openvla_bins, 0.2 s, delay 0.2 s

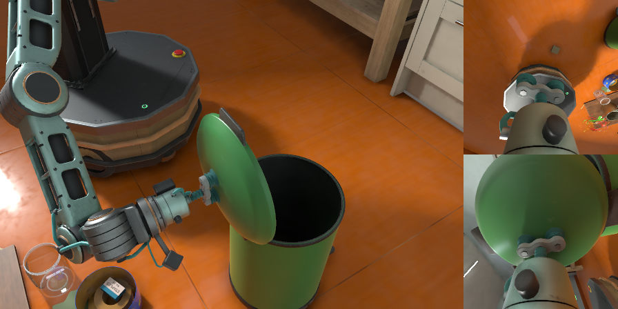R -30 56 693, 86 -38 33, 2 68 73, 0. L 26 -505 1094, 0 70 72, -25 69 -68, 40. Camera 1010, 0 -70 -72

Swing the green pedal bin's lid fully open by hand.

128 128 128 128 128 128 255 128 128 128 128 128 128 255
